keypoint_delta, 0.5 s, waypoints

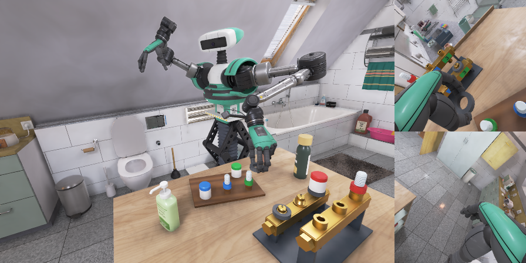R -212 -3 949, 0 100 0, -89 0 -46, 96, tips 15 -12 123, 21 106 124, 4 106 125, -13 107 122, -28 104 102. L 187 339 559, -1 100 0, -17 0 99, 41, tips 16 -18 124, 24 -73 125, 6 -73 125, -11 -43 56, -22 -41 51. Base. Camera 1393, -2 34 94, 100 7 0

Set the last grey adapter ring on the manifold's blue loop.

R500500500 L550501436477499471524499528t501487498i499507499m500505499r500500500l501500500 B500500500
